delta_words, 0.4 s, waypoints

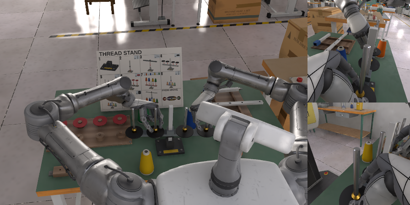R 208 905 932, 20 85 -49, -93 1 -37, 16, tips 15 29 134, 16 75 136, 7 47 80, -11 43 71. L 0 904 928, 33 79 -52, -83 -1 -55, 14, tips 15 -29 134, 17 -72 135, 6 -47 81, -11 -43 72. Base. Camera 1028, -1 64 77, 100 1 0

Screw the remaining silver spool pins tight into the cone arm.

R near 2 cw 1 open 1t500500501i500500500m500500500r500500500 L left 1 down 1 away 4 ccw 5t500500500i499499501m500500500r500501500 B500500500
